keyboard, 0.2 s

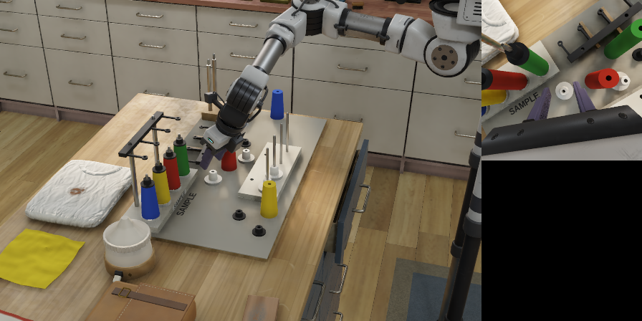R -79 824 1350, -35 89 28, 62 0 79, 44. Base. Camera 897, -1 52 85, 100 1 0

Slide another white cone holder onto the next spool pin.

> f7
